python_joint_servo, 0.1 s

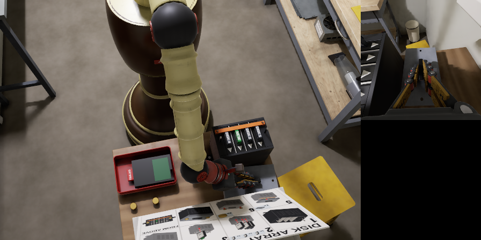R joints -4 57 27 66 68 49 41, 703 237 108, 3 70 -71, 100 -5 0, 13. Torso joints 363. Base. Camera 978 -26 1260, -42 5 -90, 15 99 -2
arm.servo_j([-0.062, 0.998, 0.467, 1.154, 1.187, 0.854, 0.714])
arm.gripper.move(0.013)
torso.move(0.363)
base.move(0.000, 0.000, 0.000)

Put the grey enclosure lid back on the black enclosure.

arm.servo_j([-0.047, 0.913, 0.458, 1.210, 1.154, 0.881, 0.756])
arm.gripper.move(0.000)
